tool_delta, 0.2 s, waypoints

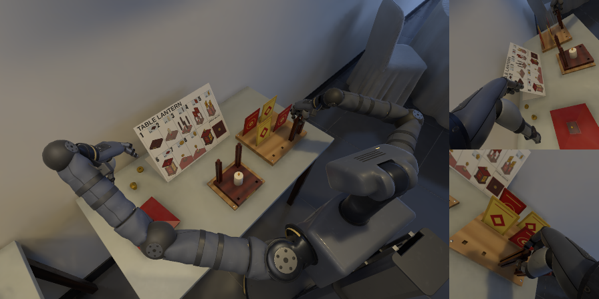R 340 824 801, 0 100 0, -71 0 71, 7, tips 15 31 124, 16 62 125, 7 44 64, -10 41 57, -21 40 52. L -327 649 423, 0 100 0, -39 0 -92, 96, tips 15 12 123, 21 -106 124, 4 -106 125, -13 -107 122, -28 -104 102. Base. Camera 1795, 0 79 61, 100 0 0

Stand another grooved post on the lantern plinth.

R501500487500500500493t500507498i501493498m500501499r500500500l500500500 L500500500 B500500500
